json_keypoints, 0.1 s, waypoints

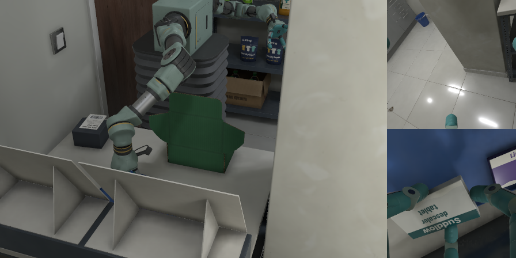R 119 -755 69, 0 0 -100, 41 -91 0, 57, tips 0 -38 146, 28 16 145, -33 19 146. L 434 220 258, 58 -73 -35, -77 -63 4, 142, tips 0 82 147, 71 -41 147, -71 -41 147. Base. Camera 775 -1771 1051, -32 78 -54, 93 37 -1
{"right": {"points": [119.6, -755.1, 189.1, 103.6, -720.0, 69.2, 135.3, -789.8, 69.0], "thumb": [0.0, -38.3, 146.1], "index": [28.2, 16.1, 145.4], "middle": [-33.5, 18.7, 146.1]}, "left": {"points": [364.0, 308.1, 300.6, 371.1, 168.9, 261.4, 496.6, 271.3, 255.4], "thumb": [0.0, 82.0, 146.6], "index": [71.1, -41.0, 146.5], "middle": [-71.1, -41.0, 146.5]}, "base": [0.0, 0.0, 0.000]}

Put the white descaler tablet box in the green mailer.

{"right": {"points": [127.9, -725.5, 235.8, 114.6, -697.9, 115.7, 140.4, -754.4, 116.0], "thumb": [0.0, -31.0, 144.7], "index": [27.6, 14.8, 145.3], "middle": [-25.5, 7.7, 143.1]}, "left": {"points": [363.8, 307.7, 300.5, 370.9, 168.4, 261.5, 496.5, 270.8, 255.6]}}
